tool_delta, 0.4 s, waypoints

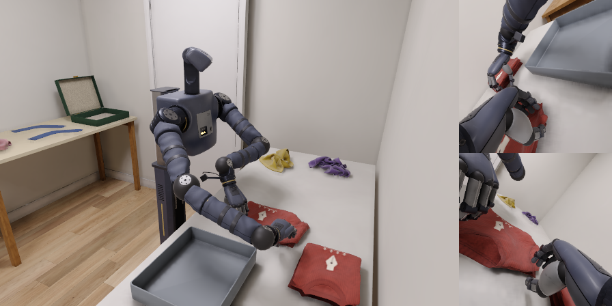R 203 696 914, 26 89 38, 50 -46 74, 30, tips 15 24 125, 21 69 125, 4 69 125, -12 70 122, -28 72 109. L 24 689 1031, 0 100 0, -50 -1 87, 32, tips 15 -23 124, 21 -71 125, 4 -70 125, -13 -71 122, -28 -73 109. Base. Camera 742, 1 36 93, 100 -2 0

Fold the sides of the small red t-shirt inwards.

R502503523495502497501t500500499i500500500m500500500r500500500l500500500 L505496520501500496501t500500500i500500500m500499500r500500500l500500500 B500500500
